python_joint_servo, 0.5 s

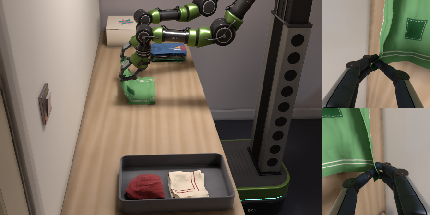R joints -18 29 62 -1 -89 19, 714 -45 135, 67 0 -74, 74 -1 67, 0, tips 0 -4 144, 12 4 146, -12 3 146. L joints -4 24 70 0 -91 4, 715 185 135, 68 0 -74, -74 1 -68, 0, tips 0 5 146, 12 -3 147, -12 -4 147. Torso joints 747. Base. Camera 669 1771 914, -7 -86 -51, -100 8 1
right.servo_j([-0.320, 0.514, 1.076, -0.013, -1.548, 0.327])
right.gripper.move(0.000)
right.move_thumb(0.000, -0.004, 0.144)
right.move_index(0.012, 0.004, 0.146)
right.move_middle(-0.012, 0.003, 0.146)
left.servo_j([-0.068, 0.427, 1.213, -0.005, -1.593, 0.062])
left.gripper.move(0.000)
left.move_thumb(0.000, 0.005, 0.146)
left.move_index(0.012, -0.003, 0.147)
left.move_middle(-0.012, -0.004, 0.147)
torso.move(0.747)
base.move(0.000, 0.000, 0.000)

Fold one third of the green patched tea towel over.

right.servo_j([-0.307, 0.600, 0.886, -0.012, -1.441, 0.315])
right.move_thumb(0.000, 0.019, 0.131)
right.move_index(0.012, -0.015, 0.136)
right.move_middle(-0.012, -0.017, 0.135)
left.servo_j([-0.066, 0.508, 1.042, -0.004, -1.501, 0.061])
left.move_thumb(0.000, -0.021, 0.129)
left.move_index(0.012, 0.019, 0.135)
left.move_middle(-0.012, 0.018, 0.135)
